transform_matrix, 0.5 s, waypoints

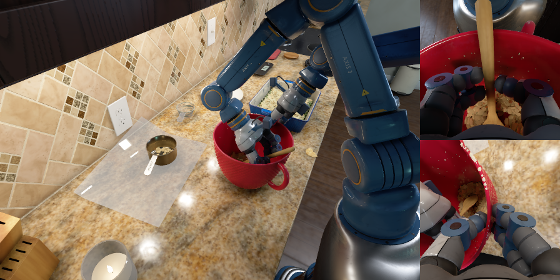R 166 430 1059, -31 41 -86, 92 -9 -38, 1, tips 0 -13 117, 15 10 120, -15 11 120. L 49 397 1027, 0 -76 -65, -100 7 -7, 12, tips 0 18 108, 15 -17 109, -16 -17 109. Camera -435 306 1491, 65 37 -66, 50 -86 1
right matrix: 0.234 0.920 -0.314 0.166 0.909 -0.093 0.406 0.430 0.345 -0.381 -0.858 1.059; gripper: 0.001; thumb: 0.000 -0.013 0.117; index: 0.015 0.010 0.120; middle: -0.015 0.011 0.120
left matrix: -0.099 -0.995 -0.001 0.049 -0.647 0.066 -0.760 0.397 0.756 -0.075 -0.650 1.027; gripper: 0.012; thumb: 0.000 0.018 0.108; index: 0.015 -0.017 0.109; middle: -0.016 -0.017 0.109

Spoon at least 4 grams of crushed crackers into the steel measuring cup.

right matrix: 0.234 0.920 -0.316 0.166 0.909 -0.092 0.406 0.430 0.344 -0.382 -0.858 1.058; gripper: 0.000; thumb: 0.000 -0.008 0.114; index: 0.015 0.006 0.118; middle: -0.015 0.007 0.119
left matrix: -0.099 -0.995 -0.005 0.050 -0.647 0.068 -0.759 0.397 0.756 -0.072 -0.651 1.027; gripper: 0.000; thumb: 0.000 0.012 0.104; index: 0.015 -0.012 0.107; middle: -0.015 -0.013 0.106
